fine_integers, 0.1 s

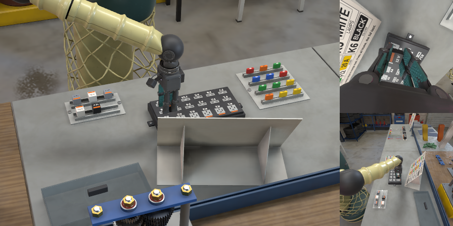R 749 -219 113, -1 0 -100, -98 22 1, 27. Base. Camera 1934 -1038 1336, -62 43 -66, 56 83 2
74871,-21892,11318,19576,-24446,-69,2727,0,0,0

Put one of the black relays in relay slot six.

75423,-21587,9285,19087,-24932,-23,15,12,0,-1
